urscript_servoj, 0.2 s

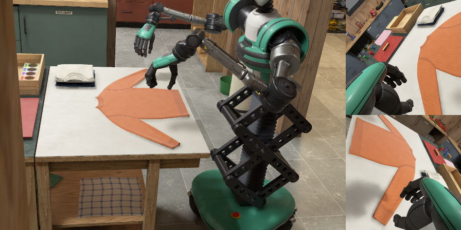R joints 16 63 3 103 90 -78 -41, 466 -356 103, -1 0 -100, 60 80 0, 41, tips 15 20 124, 21 74 125, 4 77 125, -12 77 122, -28 80 109. L joints 55 62 -25 106 78 -81 -1, 528 285 217, 1 -1 -100, -86 52 -1, 41, tips 15 -20 124, 21 -74 125, 4 -77 125, -12 -77 122, -27 -80 109. Torso joints 226. Base. Camera 867 1721 855, -23 -86 -46, -97 22 9
servoj([0.2771, 1.1065, 0.0568, 1.8043, 1.5785, -1.3665, -0.7106]) # right
rq_move(147) # right
set_thumb([0.015, 0.020, 0.124]) # right
set_index([0.021, 0.074, 0.125]) # right
set_middle([0.004, 0.077, 0.125]) # right
set_ring([-0.012, 0.077, 0.122]) # right
set_little([-0.028, 0.080, 0.109]) # right
servoj([0.9570, 1.0812, -0.4327, 1.8557, 1.3611, -1.4135, -0.0159]) # left
rq_move(147) # left
set_thumb([0.015, -0.020, 0.124]) # left
set_index([0.021, -0.074, 0.125]) # left
set_middle([0.004, -0.077, 0.125]) # left
set_ring([-0.012, -0.077, 0.122]) # left
set_little([-0.027, -0.080, 0.109]) # left
set_torso([0.226])
set_base([0.000, 0.000, 0.0000])

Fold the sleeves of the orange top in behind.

servoj([0.2678, 1.0935, 0.0461, 1.7916, 1.5731, -1.3576, -0.7434]) # right
rq_move(143) # right
set_thumb([0.015, 0.017, 0.124]) # right
set_index([0.021, 0.076, 0.125]) # right
set_middle([0.004, 0.076, 0.125]) # right
set_ring([-0.012, 0.076, 0.122]) # right
set_little([-0.028, 0.078, 0.109]) # right
servoj([0.8477, 1.1298, -0.3933, 1.8219, 1.4652, -1.3502, -0.2178]) # left
rq_move(146) # left
set_thumb([0.015, -0.018, 0.124]) # left
set_index([0.021, -0.076, 0.126]) # left
set_middle([0.004, -0.076, 0.125]) # left
set_little([-0.028, -0.078, 0.109]) # left
set_base([0.000, 0.000, 0.0001])
